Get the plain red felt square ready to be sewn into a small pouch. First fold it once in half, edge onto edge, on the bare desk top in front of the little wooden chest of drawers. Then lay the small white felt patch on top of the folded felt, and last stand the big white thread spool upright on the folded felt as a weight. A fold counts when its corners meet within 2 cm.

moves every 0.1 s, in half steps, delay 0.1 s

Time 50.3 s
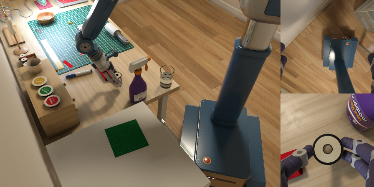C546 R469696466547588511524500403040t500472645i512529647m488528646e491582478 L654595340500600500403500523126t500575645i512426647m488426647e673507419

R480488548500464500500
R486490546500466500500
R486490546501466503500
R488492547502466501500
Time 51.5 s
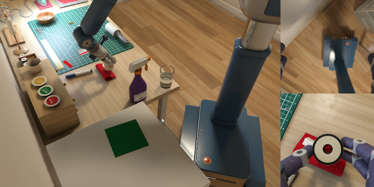C546 R456696494528586542584499446040t500472645i512528647m488528646e492584483 L654595339500600500403500523126t500575645i512426647m488426647e673507419

R505490504
R505490504502500501500
hold
hold
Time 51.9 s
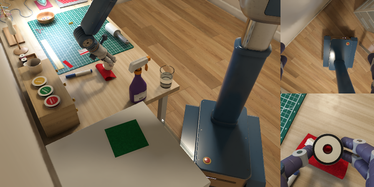C546 R456696495528586542584499446040t500472645i512529647m488528646e492584483 L654595339500600500403500523126t500575645i512426647m488426647e673507419

hold
hold
R505500502497500503500
R504512502496498505500
R499514502
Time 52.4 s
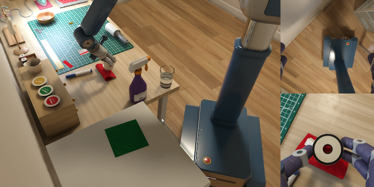C546 R456698494527587541584499446040t500472645i512529647m488528646e492584481 L654595339500600500403500523126t500575645i512426647m488426647e673507419

R495508498498500504500
R492504494
R489498495
R487496494
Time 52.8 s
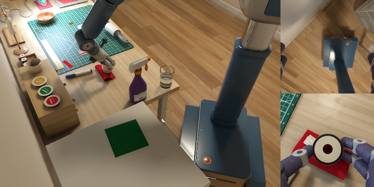C546 R454701493525588540585500447040t500472645i512529647m488528646e492588475 L654595339500600501403500523126t500575645i512426647m488426647e673507419

R487496494
R489498495
R492498494
R497496497
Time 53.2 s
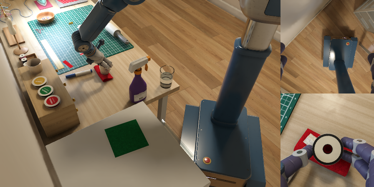C546 R451702491525588540585500447040t500472645i512529647m488528646e493593470 L654595339500600500403500523126t500575645i512426647m488426647e673507419

hold
hold
hold
R503496503
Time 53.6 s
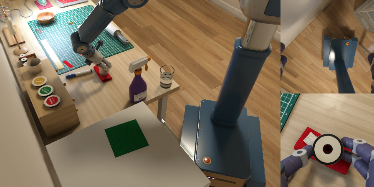C546 R450702491525588540585500447040t500472645i512529647m488528646e493593470 L654595339500600500403500523126t500575645i512426647m488426647e673507419

R503500503
R504504502
R504506502
R504504502
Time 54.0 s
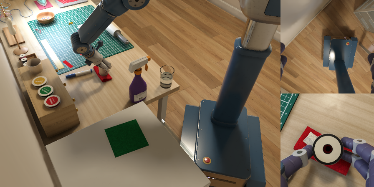C546 R450703491525588540585500447040t500472645i512529647m488528646e494595469 L654595339500600500403500523126t500575645i512426647m488426647e673507419

R505504504
R505494504 L502500505
hold
hold
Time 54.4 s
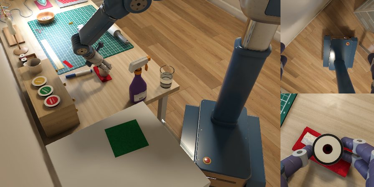C546 R450704491525588540585500447040t500471645i512528646m488528646e494597468 L655595339500600500403500523126t500575645i512426647m488426647e673507419

hold
hold
hold
hold
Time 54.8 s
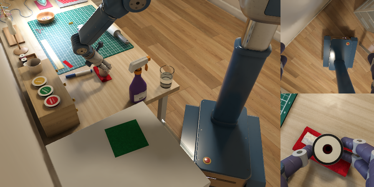C546 R450704491525588540585500447040t500471645i512528646m488528646e494596469 L655595339500600501403500523126t500575645i512426647m488426647e673507419

Rm500492498
Rt500505499i500496499m500496499
Rt500499500i500501500m500501500
Rt500498500i500502500m500502500
Rt500496500i500504500m500504500
Rt500488500i500512500m500512500
Rt500488500
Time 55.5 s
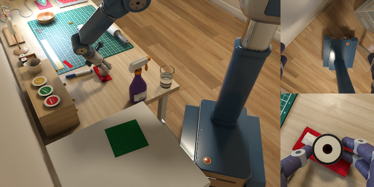C546 R450704491525588540585500447044t500469645i512531647m488530646e494596469 L655595339500600500403500523126t500575645i512426647m488426647e673507419

Rt500492500i500508500
Ri500503500
hold
hold
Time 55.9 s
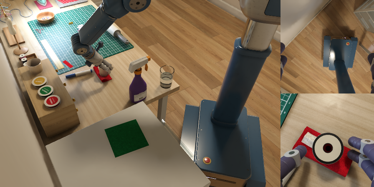C546 R450704491525588540585500447066t500458646i512541647m488541646e494596469 L655595339500600500403500523126t500575645i512426647m488426647e673507419

R503486503
R503472503
R503456503
R504440502
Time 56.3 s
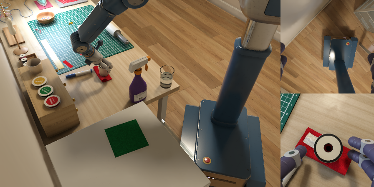C546 R450701491525588540585500447066t500458646i512541647m488541646e493593470 L654595339500600501403500523126t500575645i512426647m488426647e673507419

R500436491
R492436474
R483434455
R479432440
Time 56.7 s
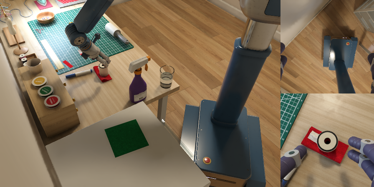C546 R448689486525588540585500447066t500458646i512541647m488541646e491583479 L655595340500600500403500523126t500575645i512426647m488426647e673507419

R480436438
R485446450
R491456465499500502500
R496466479 L501496507
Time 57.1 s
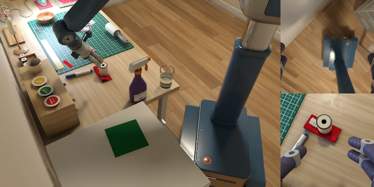C546 R442678473525588540585501447066t500458646i512541647m488541646e492580473 L655595339500600501403500523126t500575645i512426647m488426647e673507419

R501478492
R506486501
hold
hold
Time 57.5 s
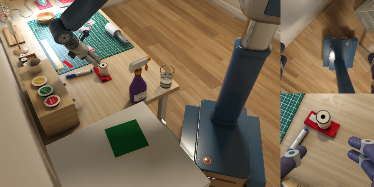C546 R440676470524588540585501447066t500458646i512541647m488541646e492580470 L654595340500600500403500523126t500575645i512426647m488426647e673507419

hold
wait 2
R509492509
hold
hold
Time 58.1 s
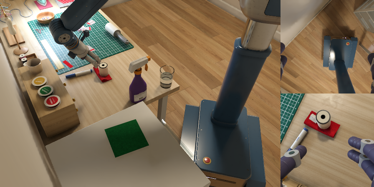C546 R441676470524588540585501447066t500458646i512541647m488541646e492580470 L654595339500600501403500523126t500575645i512426647m488426647e673507419

R509490509
hold
hold
hold
hold
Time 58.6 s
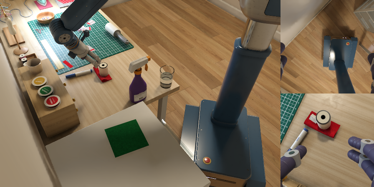C546 R441676470524588540585501447066t500458646i512541647m488541646e492580470 L655595340500600500403500523126t500575645i512426647m488426647e673507419

hold
hold
hold
hold
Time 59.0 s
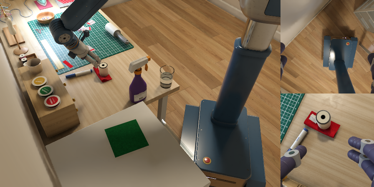C546 R441676470524588540585501447066t500458646i512541647m488541646e492580470 L655595339500600500403500523126t500575645i512426647m488426647e673507419

hold
hold
hold
hold
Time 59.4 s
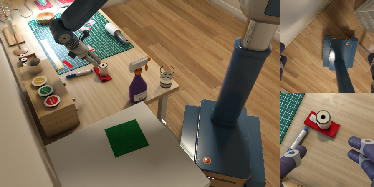C546 R441676470524588540585501447066t500458646i512541647m488541646e492580470 L655595339500600500403500523126t500575645i512426647m488426647e673507419

done
